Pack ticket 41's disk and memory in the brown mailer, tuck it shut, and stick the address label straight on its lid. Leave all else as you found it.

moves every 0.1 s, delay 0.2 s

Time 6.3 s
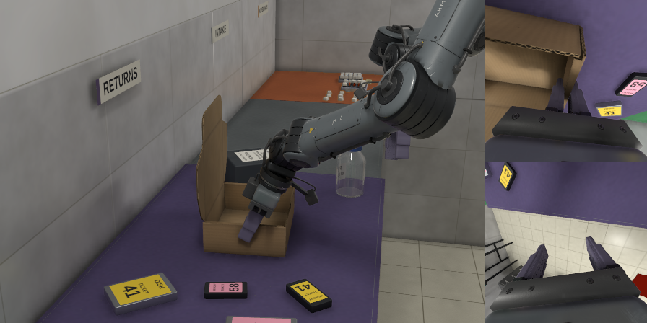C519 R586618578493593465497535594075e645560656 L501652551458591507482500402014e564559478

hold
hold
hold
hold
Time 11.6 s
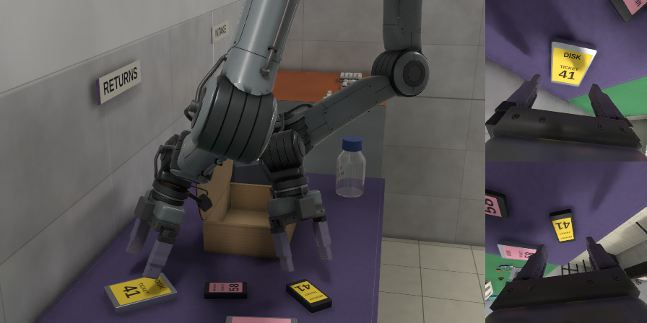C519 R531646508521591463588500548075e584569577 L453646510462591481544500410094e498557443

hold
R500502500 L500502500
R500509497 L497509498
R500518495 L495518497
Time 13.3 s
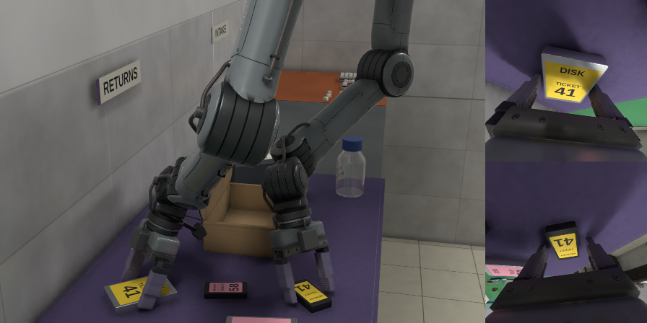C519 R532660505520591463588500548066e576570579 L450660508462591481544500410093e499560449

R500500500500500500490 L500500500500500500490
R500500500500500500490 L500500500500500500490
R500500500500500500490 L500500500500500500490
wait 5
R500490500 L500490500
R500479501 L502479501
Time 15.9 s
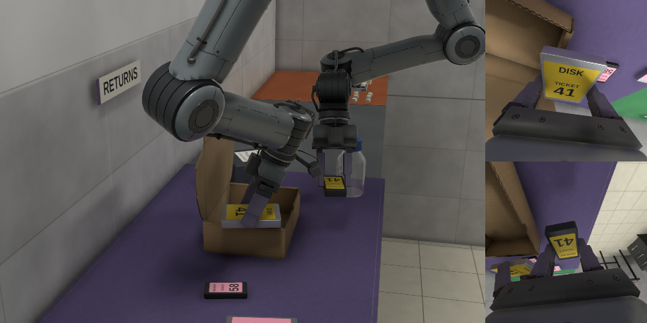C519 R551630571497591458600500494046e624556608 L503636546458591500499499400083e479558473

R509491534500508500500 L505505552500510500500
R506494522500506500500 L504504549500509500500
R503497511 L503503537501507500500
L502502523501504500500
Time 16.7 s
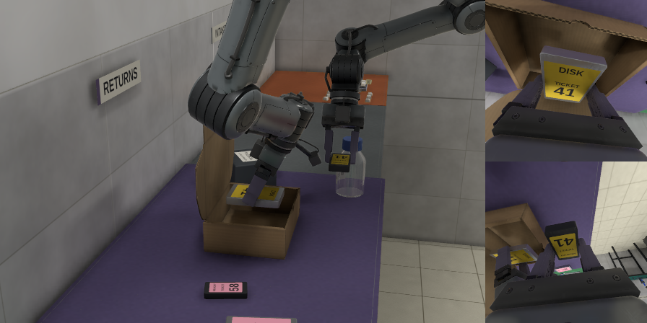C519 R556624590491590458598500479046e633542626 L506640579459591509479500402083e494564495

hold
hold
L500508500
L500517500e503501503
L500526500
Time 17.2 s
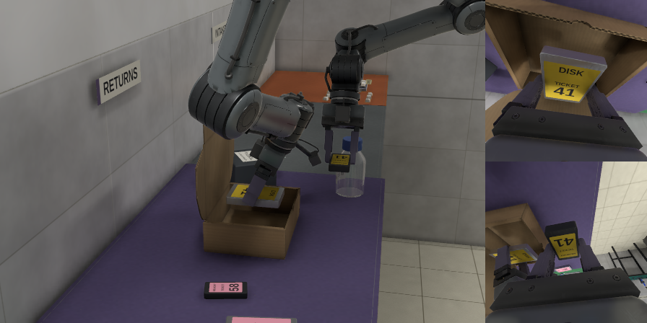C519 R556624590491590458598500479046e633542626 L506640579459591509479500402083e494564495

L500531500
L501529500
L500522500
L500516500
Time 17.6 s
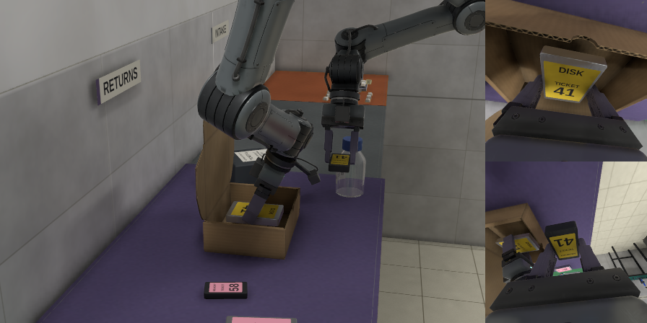C519 R556624590491590458598500479046e633542626 L506652579459591509479500402083e497565497

L501513499500500500511
L501507500
hold
hold
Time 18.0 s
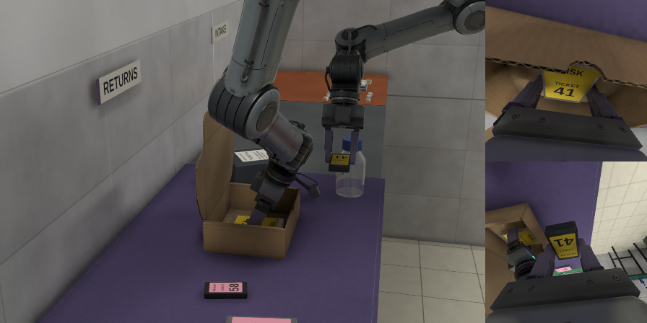C519 R556625590491590458598500479046e633542626 L506660579459591509479500402083e501566500

L499500499
hold
hold
hold
L501491500
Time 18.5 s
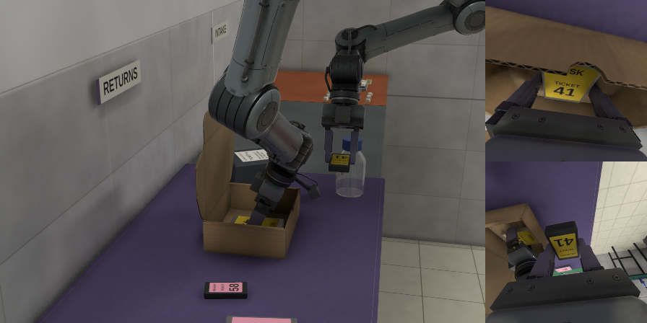C519 R556625590491590458598500479046e633542626 L506660579459591509479500402094e501566500

L502479500
L503467500
R498501500 L504460498500501500460
R491503498 L503455496501503500460
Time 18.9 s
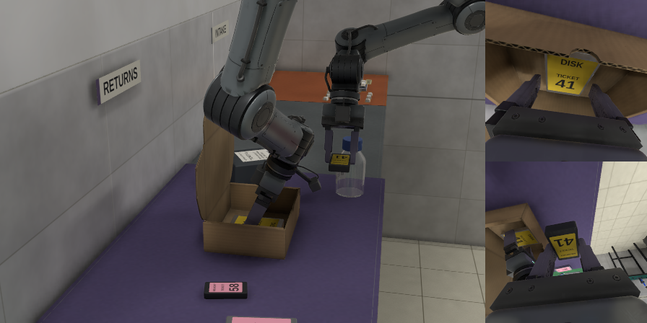C519 R556624590491590458598500479046e633542626 L506653579459591509479500402094e499566498

R481505495 L500455493502507501460
R467508491e470523501 L496460490503512503500
R457511488e459527504 L493466487503515503500
R451512487e452525506 L492470486504516503460
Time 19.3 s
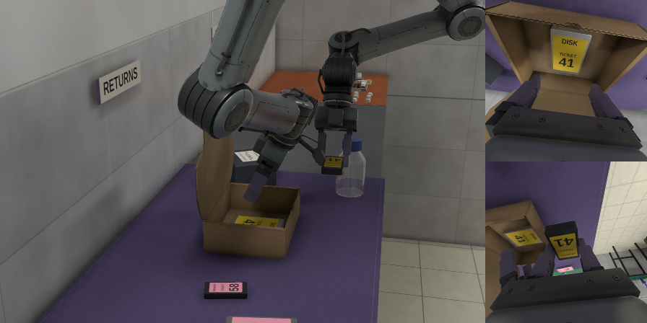C519 R551626588491590458598500479046e630545626 L507634577459590515471502404092e490563493

R451513486e450523503 L494472486504517503460
R450513487 L493472486504517503460
R450513487 L493472486504517503461
R451514486 L493471487504517503500
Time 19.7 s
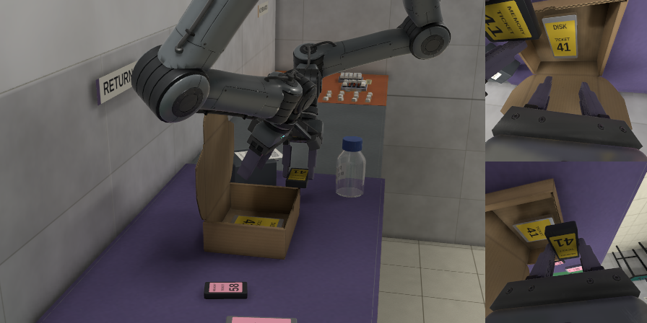C519 R529632583491590458598500479046e609556627 L504620570460587530448506415046e473554486

R455517488 L494471487505516503500
R470525492 L495472487505516503500e462451504
R486532497 L495472487504517503500e464444511
R497532499 L497473487504517502500
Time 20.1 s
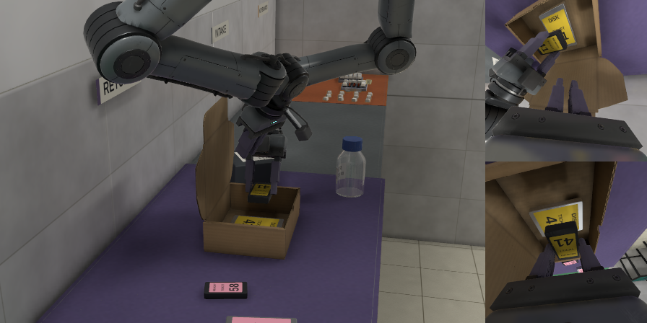C519 R509639577491590458598500479046e588564622 L501607564466582546428508431015e456539483

R499527500 L495474486504516502500e477444517
R500520501 L493476487503515502500e490477476
R502515500 L493477487504515503500e496493450
R501508500 L491479490505516504500e497485450
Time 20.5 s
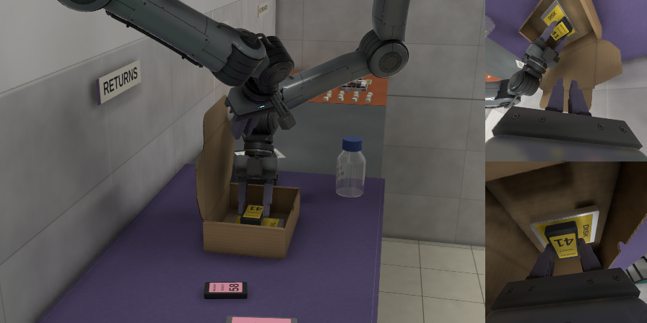C519 R506652577491590458598500479046e583566618 L499595559477578558412509453015e443513491

L488482494505517504500e498475453
L487486495505517503500e500472456
L486490495504517503500e503473460
R501500500 L484494497504516503500e505477465
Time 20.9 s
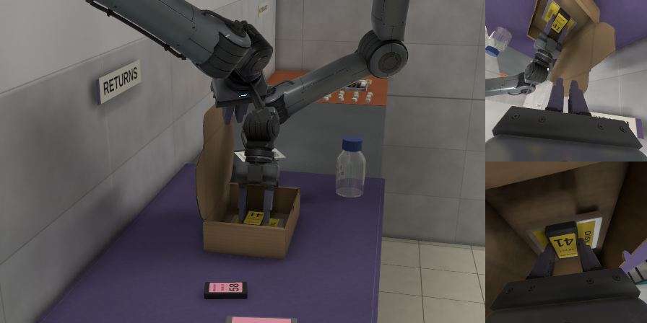C519 R507655577491590458598500479046e583566618 L495587554488573568403507476015e441506469

L482497499504516502500e507481468
L481501501504517502500e507487476
L480505503504516503500e506495484
L482506503504514502500e505499487
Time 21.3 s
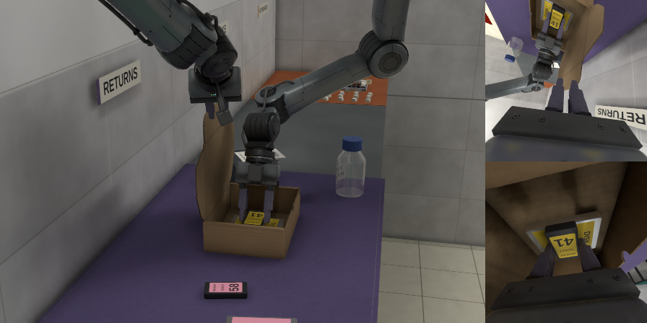C519 R507655577491590458598500479046e583566618 L487584553503568573400503502015e443496453

R500500500500500500517 L486505503503511501500e504502491
L492503502501506501500e502502494
L497501501
hold
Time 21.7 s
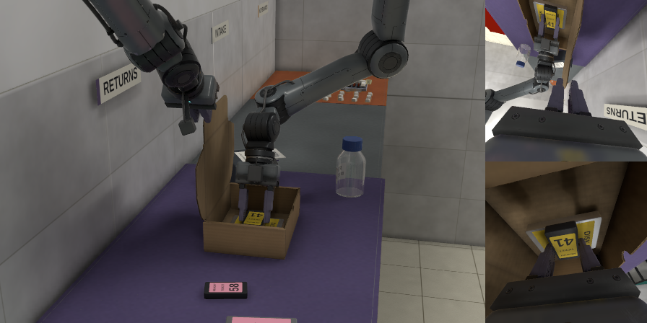C519 R507655577491590458598500479046e583566618 L480587555516564575402500521015e446495447

hold
hold
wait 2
R501491500 L502507508e499511506
R503479499 L503514516e498521513
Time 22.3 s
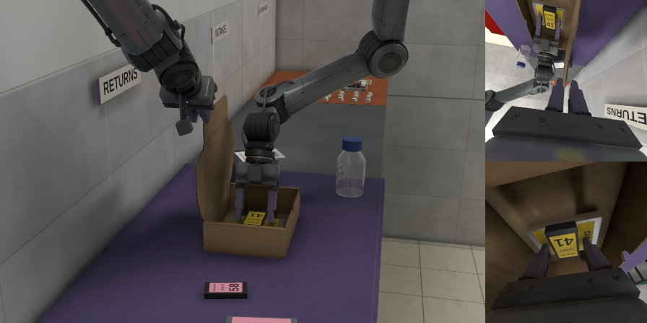C519 R507655577491590458598500479063e583566618 L480587555516565575402499521015e446495447

R505467501 L505518521e498526517
R506460504499500500503 L505520524e500530518
R508463517497499500500 L504519523501500502500e502529516
R509470532494497501500e505484535 L504516519502500506500e504526512
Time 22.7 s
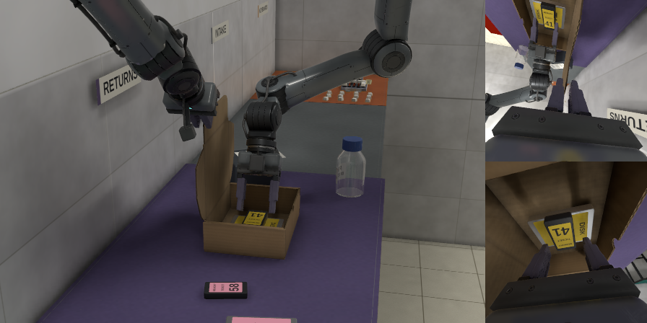C519 R508647577491591459598500479063e586565619 L481592561516565575402499521015e445503452

R509476542492497501500e502474551 L501509511502500511500e505519505
R510481548491497500500e501468553 L499502504503500515500e505513499
R509484549491496501500e500465549 L501500499504500518500e506513498
R509485549491496501500e498464544 L505501499504500518500
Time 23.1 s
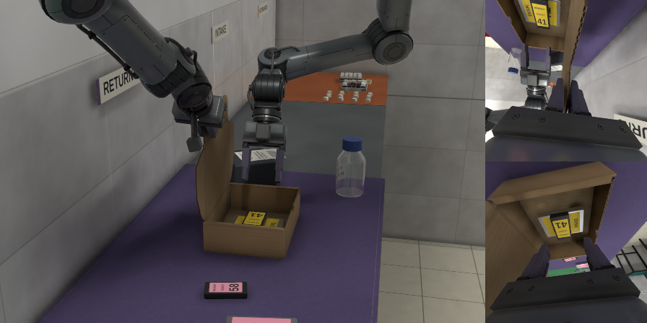C519 R512633589491587452598500482066e589558633 L483599569510564576403490521015e447514457

R508484549491496501500e495464538 L508501499504500518500
R504483549490497501500e489465533 L508501498504499518497e515527497
R494483546490497501500e477470526 L509501498504499518508e520532495
R482483541491496501500e463477518 L509502498504500518500
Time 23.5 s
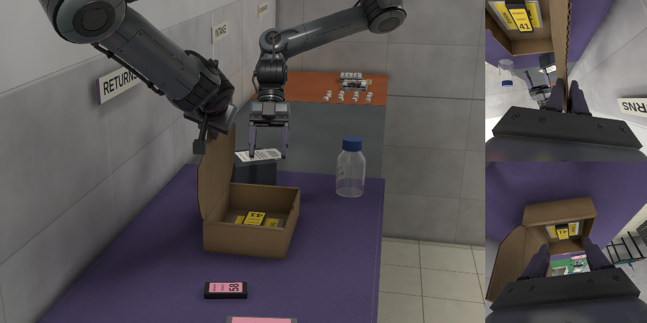C519 R516626610493580440599499487066e588543653 L484599568494560580409464520016e450521457

R467484530491496501500e448482510 L508501498505500519500
R456486520492497501500e437484502 L507501499505499519490
R452488510494498501500e433484495 L506502499504499519497e524531503
R453491506496498500500e434483488 L504502499504499519500e527530499
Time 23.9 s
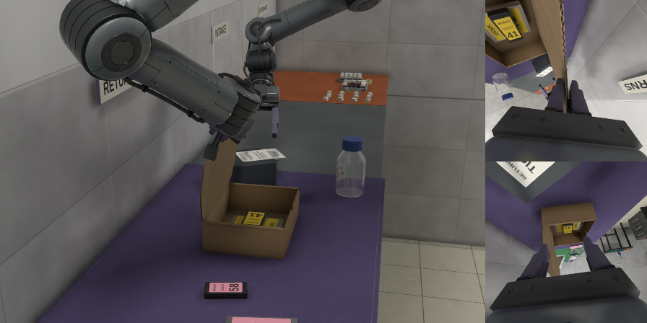C519 R508618628495570429600499492066e573532661 L489599567479551583422440518016e457533456

R463494504498498500500e446486486 L504503499505499519500e525526502
R475495503499499500500e463490487 L503501500505500519507e522522506
R489499502499500500500e482495492 L505501500504500518500e523520503
L506502499504500518500e525520499
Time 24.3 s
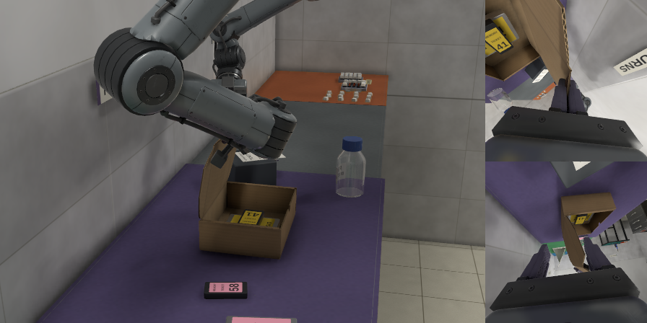C519 R489614632497565424600500496066e545525657 L491600567466539586441420513012e467545457

R501501500 L505502499503499515500e524516497
L503501500502499510540e520511495
L499500501501500502540
L497501501499500494536
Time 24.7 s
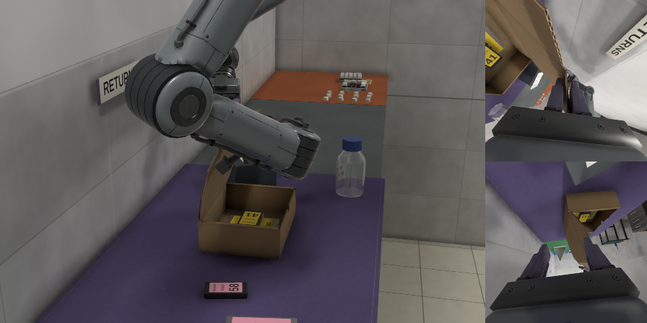C519 R486614632497564423600500496066e540524655 L493601566458525588463408508016e477553457

L494499501498500488500
L493499501497500484500
L493499501496500483500
L494499502496500483500
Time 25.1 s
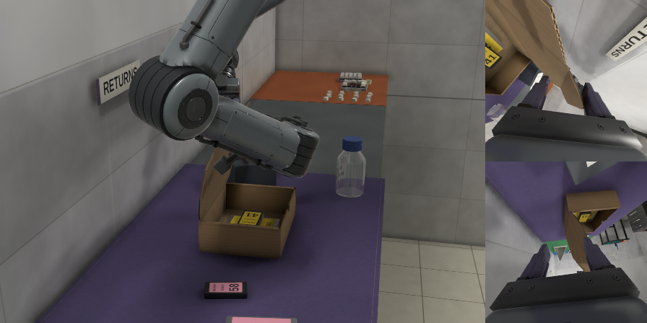C519 R486614632497564423600500496066e541524655 L492601567460528587457410509067e477552454

L494498502496500483500
L493498501496501483500
L493498501496501483500
L494498501496500483500e481477496
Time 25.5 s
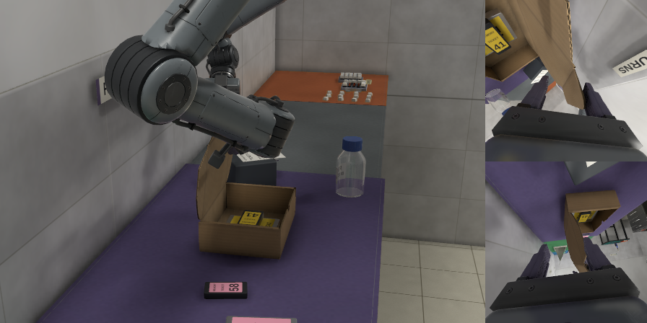C519 R486614632497564423600500496066e541524655 L489600567469542585435425514066e470545451

L496499500496501483500
L495500495496503483500
L488501483495504484500
L479501472495505485500
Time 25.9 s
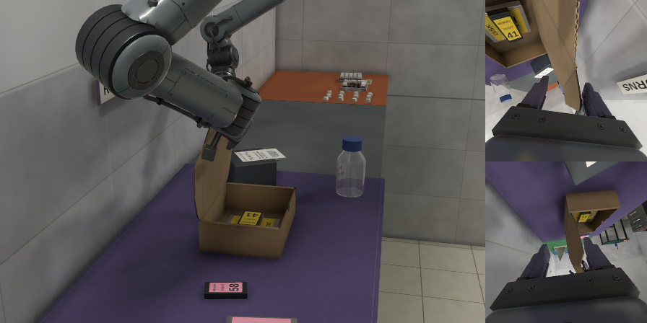C519 R486614632497564423600500496066e540523655 L487599568482554582419445518066e462535448

L475501465496505485500
L473502464496504486500
L474505464496504487500
L475510465496505486500e499477487
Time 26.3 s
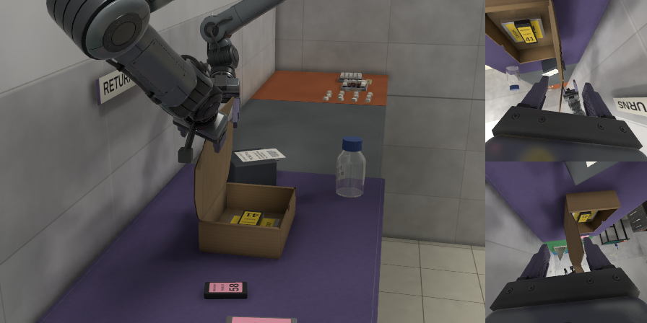C519 R486614632497564423600500496066e540523655 L479600557500561579410466527066e458520438

L479519470495505485500
L484526478495505486500
L492526488497503490500
L497521495498502494500
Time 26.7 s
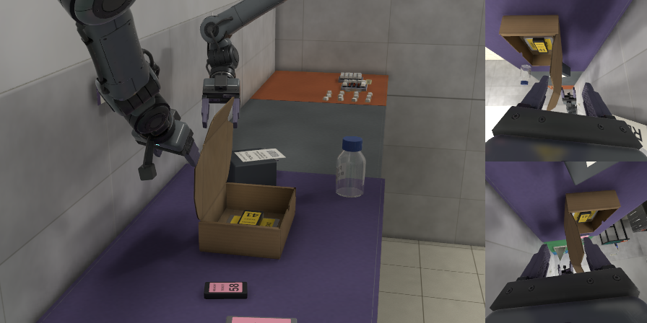C519 R486614632497564423600500496066e541524655 L468605542519564574407488534066e458510432

L500512499499501497500
L500504500
hold
hold
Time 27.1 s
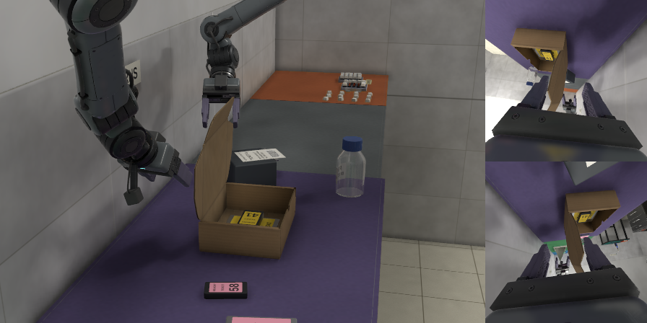C519 R486614632497564423600500496066e541524655 L465613538529564571407500538066e457514436

hold
R499500495500500501500 L501500505500500501500
R497500491501500503500 L501500510500500503500
R496501490501500504500e513500507 L501501512501500504500
R496500491501500503500e510499506 L501500511501500503500
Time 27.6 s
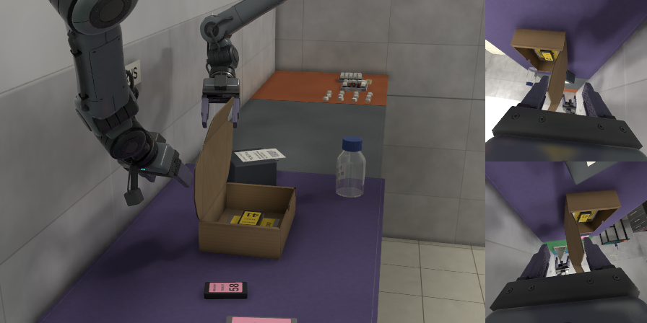C519 R486614631496564423600501496066e542524656 L466614539528564571407499537066e456514437

R496500489e507501503 L501500510
R498500489 L502500510
R504500490 L507500508
R509500491 L512500505
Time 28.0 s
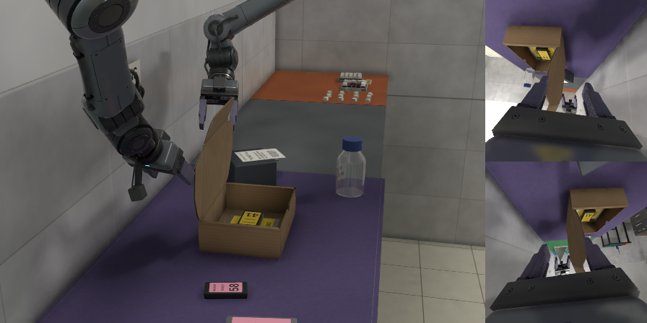C519 R484614627494565424600505496066e546524658 L466614544526565572407495538066e456516439

R514501489 L518501504
R516501487 L520501505
R516501483 L522501508
R515501480 L522501512
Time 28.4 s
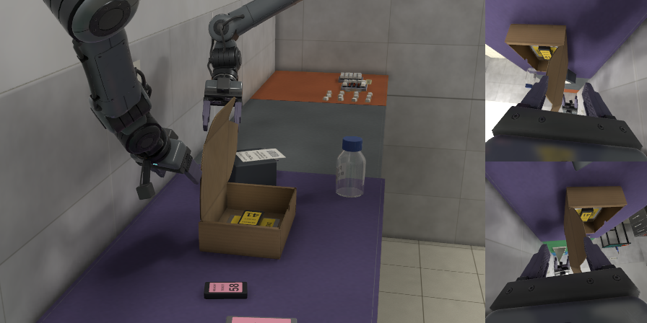C519 R488614624495566425600505497067e552525660 L471614545526565571408495538067e456517440

R511501478 L519501515
R508501477 L517501517e497508512
R504501479 L512500517
R501500482 L508500516
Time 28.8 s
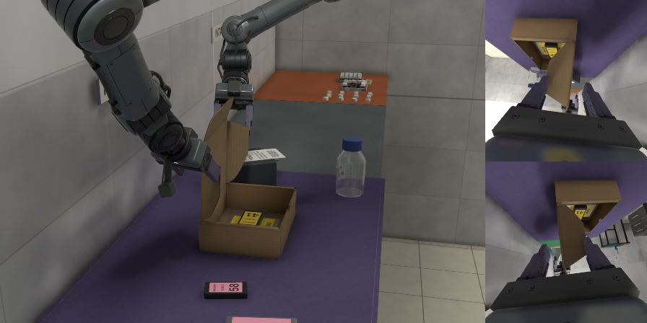C519 R494614616495565424600504497066e560527662 L480614549526565571408495538067e456520442

R500500489 L505501509
R500500495 L503500504
L500499502
hold
